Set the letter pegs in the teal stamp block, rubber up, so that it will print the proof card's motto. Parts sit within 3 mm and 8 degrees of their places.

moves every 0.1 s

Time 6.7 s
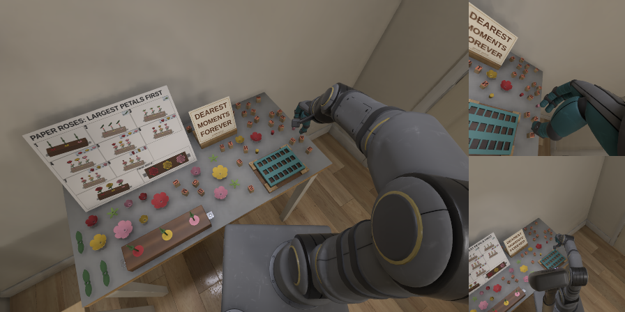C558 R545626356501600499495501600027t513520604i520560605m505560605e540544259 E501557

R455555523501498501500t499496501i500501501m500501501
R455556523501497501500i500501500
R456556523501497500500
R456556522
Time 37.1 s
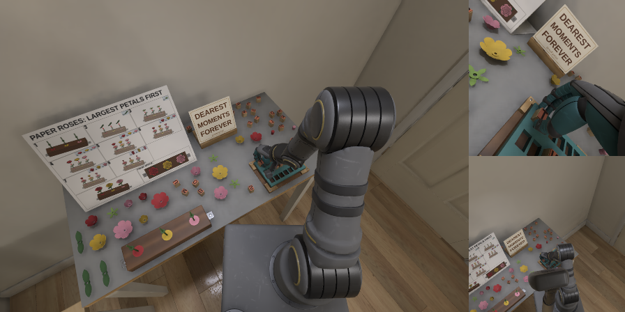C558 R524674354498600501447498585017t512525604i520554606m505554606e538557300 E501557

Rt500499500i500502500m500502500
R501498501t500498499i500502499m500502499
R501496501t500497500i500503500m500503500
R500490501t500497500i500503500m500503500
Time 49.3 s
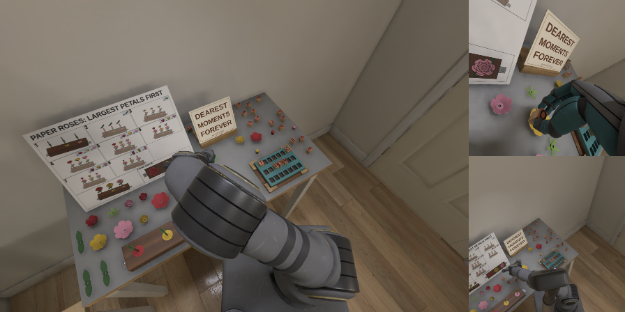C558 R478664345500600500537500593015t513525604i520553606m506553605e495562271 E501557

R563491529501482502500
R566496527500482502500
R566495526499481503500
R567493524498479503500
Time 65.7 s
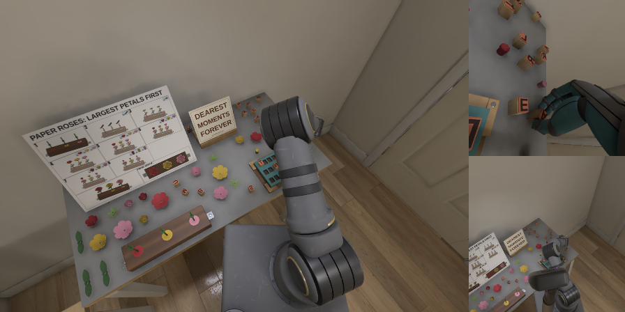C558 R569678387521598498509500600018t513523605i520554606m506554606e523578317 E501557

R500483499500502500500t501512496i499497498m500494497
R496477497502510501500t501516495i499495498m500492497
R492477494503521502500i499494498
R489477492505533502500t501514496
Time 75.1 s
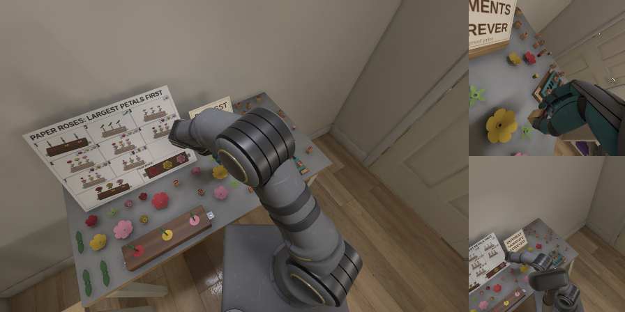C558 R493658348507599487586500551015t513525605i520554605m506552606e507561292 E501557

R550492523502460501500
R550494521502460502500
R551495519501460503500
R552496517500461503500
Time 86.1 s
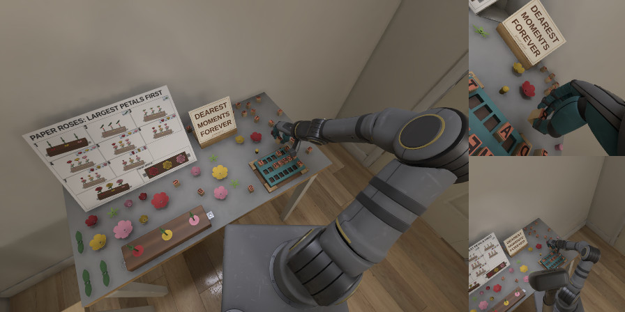C558 R541663372499599516443487581015t513525604i521552606m505553605e572564294 E501557

R490505472499505504500
R491507474500506502500
R493508476500507502500
R496506484500506501500
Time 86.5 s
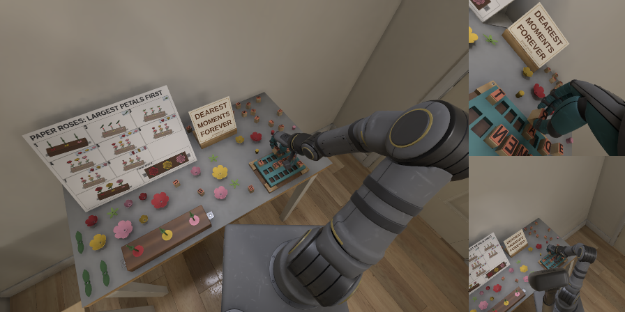C558 R538666363498599516450485585015t513525604i521552606m505553605e565558292 E501557

R499503492
hold
hold
hold
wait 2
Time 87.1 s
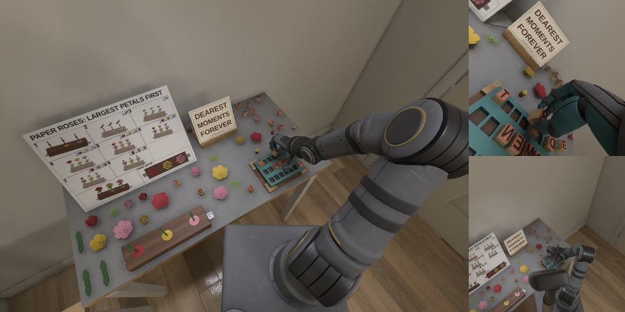C558 R538666362498599516452485586015t513525604i521552606m505553605e563557292 E501557

R497501499504502494500
R496501497509504487500
R494500497513505482500
R497500497513505482500t501514496i498491497
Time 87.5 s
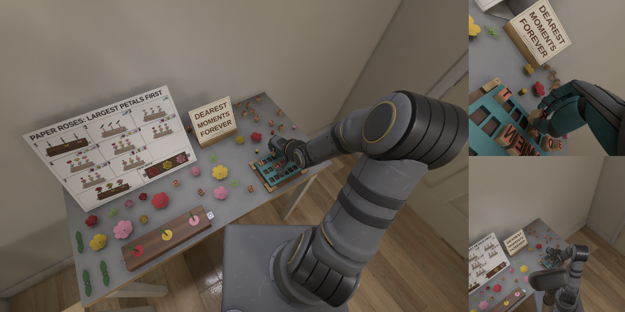C558 R537666361510597524453483586015t513525604i521552606m505553605e553555294 E501557

R499505499509503487500
R501511499
R501514500501501497500
R501513501
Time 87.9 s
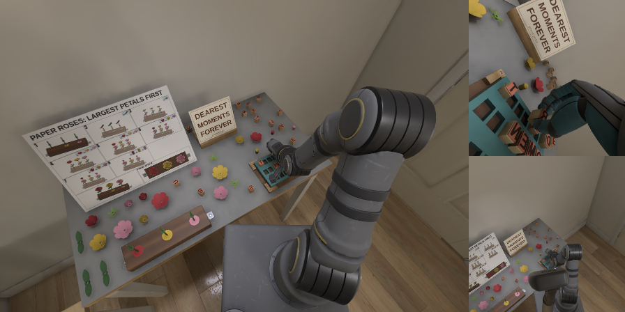C558 R537669361521593531453482586015t513525604i520552606m505553605e548556298 E501557

R500509501
R500505500
R500502499
R500501497
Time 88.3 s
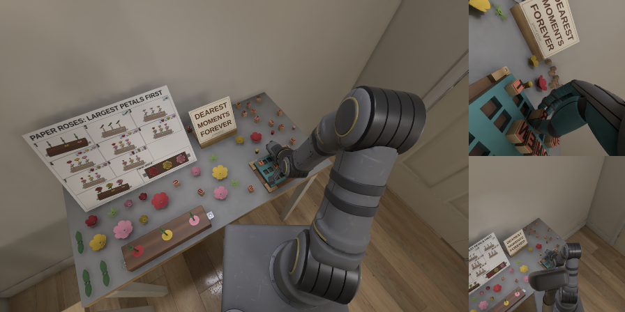C558 R537672361522592531453482587015t513525604i520552606m505553605e548558301 E501557

R500501498496500501500
R500501500492500502500
R501502503488500504500
R502503504487500504500
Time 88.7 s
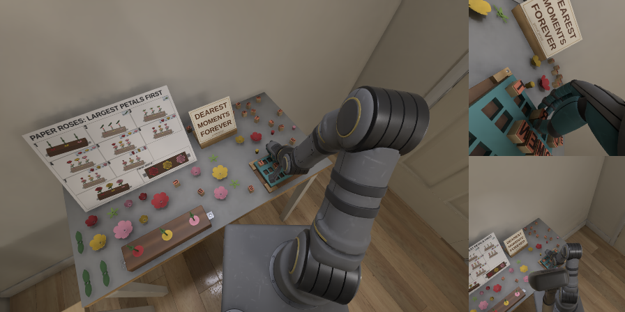C558 R536672361520595524454488588015t512525604i520552606m505553605e549557300 E501557

R502505504488500504500
R502506503491500502500
R502505502495500501500
hold
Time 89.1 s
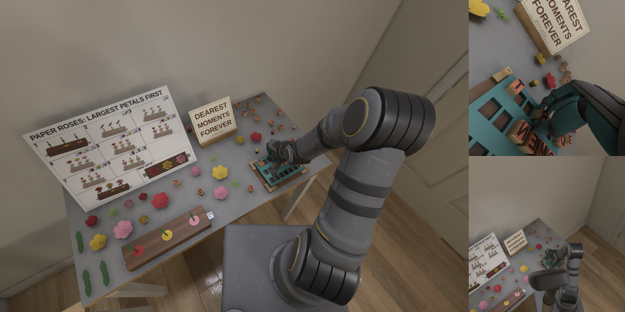C558 R537674362517598513454497589015t513525604i520552606m505553605e551558300 E501557

hold
hold
R500499500t501510498i499493498m500495498
Rt500503499i500498499m500498499
Rt500499500i500501500m500501500
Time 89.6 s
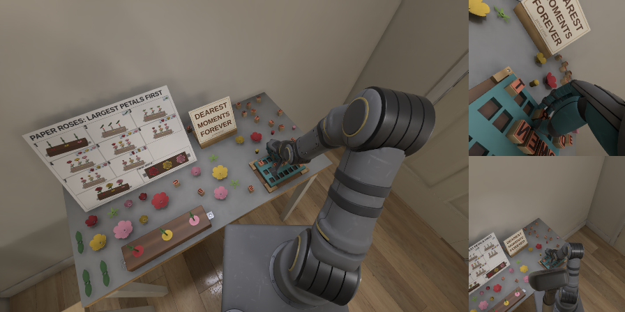C558 R537674362517598512454497589016t512524605i520552606m505553605e551558300 E501557

R501499500i500502500
R501498500t500499500i500502500m500502500
R500496500t500498500i500502500m500503500
R500490500t500495500i500506500m500505500
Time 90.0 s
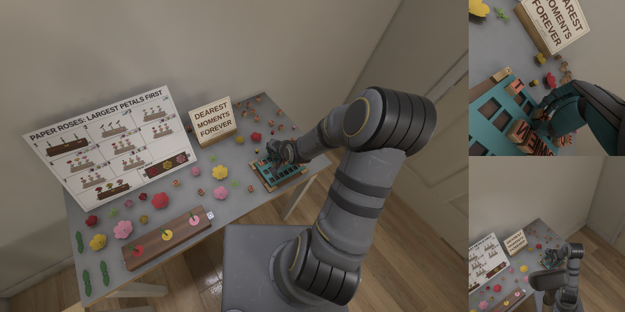C558 R537674362517598512454497589020t512523605i520555606m505556606e551558300 E501557

R502484502499500501500t500498500i500503500m500502500
R509482512496499501500t500496500i500505500m500504500
R518485523492498502500
R529492534491493503500
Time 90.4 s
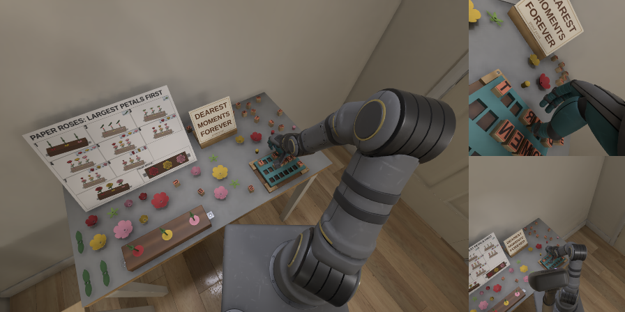C558 R539668365516598508453500588029t512518605i520560606m505560606e555557297 E501557

R537499539491488505500e584549500
R543505540494487507500e586567498
R542509536497488510500e570574497
R536512528498490510500
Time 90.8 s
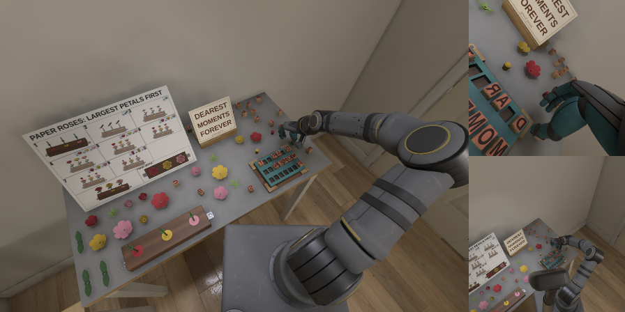C558 R552669378508600500441504580031t512517605i520561606m505561606e583577296 E501557

R526513519499492509500
R514510511500495505500
hold
R501501501
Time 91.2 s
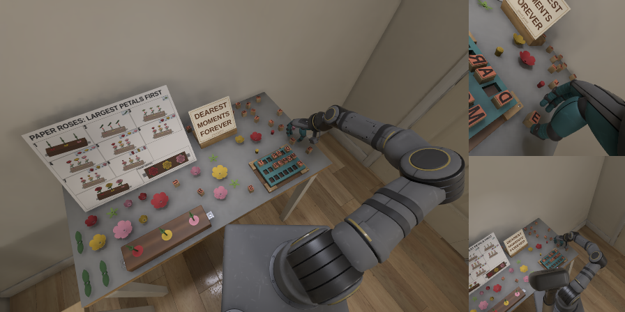C558 R559673383500600500435500576031t512517605i520561606m505561606e590591296 E501557

hold
hold
hold
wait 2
R499500501
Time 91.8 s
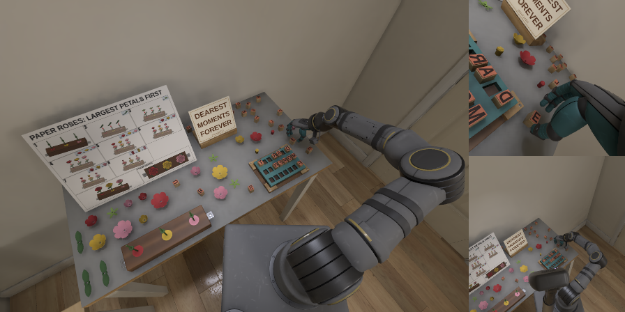C558 R559673383500600500435500576031t512517605i520561606m505561606e590591296 E501557

hold
hold
hold
R499506500
R499512500t500504500i500495500m500497500
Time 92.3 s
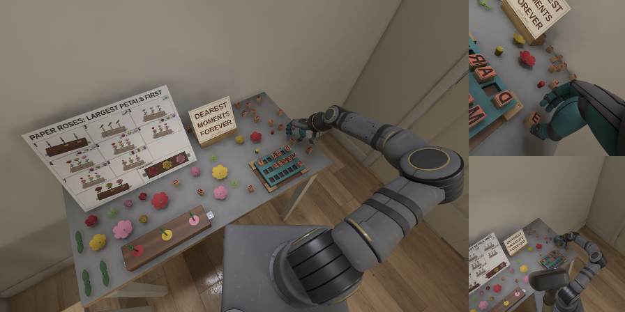C558 R559673383500600500435500576031t512517605i520561606m505561606e590591297 E501557

R499514500t500506500i500493500m500494500
R500511500t500506500i500493500
Rt500505500i500493500m500494500
Rt500505500i500493500m500494500
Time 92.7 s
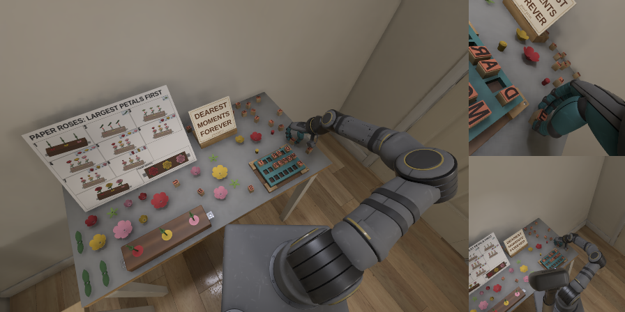C558 R559678383500600500435500576019t512523605i520554606m505555606e590594298 E501557

Rt501500500i500498500m501494500
R501499500t501504499i499496499m500498499
R501492500t501510497i499495498m500497498
R500482500500501500500t501516495i499493497m500496497
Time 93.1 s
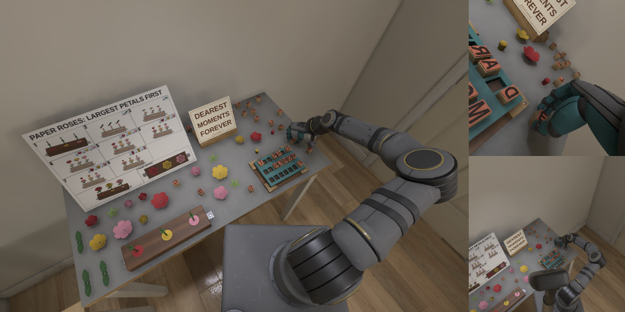C558 R559677383500600500435500576017t513523605i520552606m505553606e590593297 E501557

R499472498499510500500t501516495i499492497m500495497
R498465495499521500500m500493497
R497459492498531500500
R496455491498538500500i498492498
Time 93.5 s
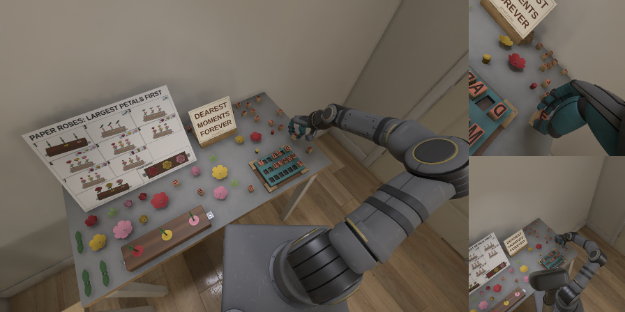C558 R558666382500600499452501588015t512525604i521551606m506553605e585578295 E501557

R496455490498542500500
R497458491499544501500
R498467493500542501500
R499475495501539501500
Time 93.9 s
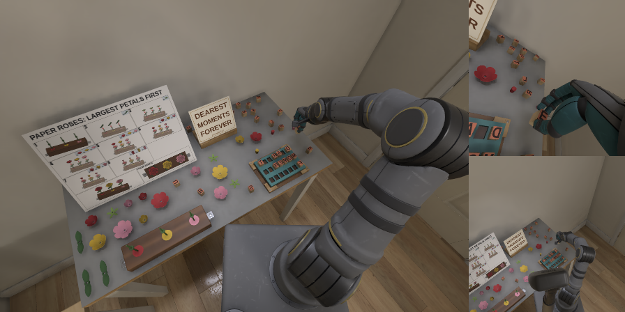C558 R557651378498600498502502600015t512525604i521552606m506553605e559555292 E501557

R499485495501536501500
R500493495502534501500
R500499494502533500500e451498503
R499503492501535499500
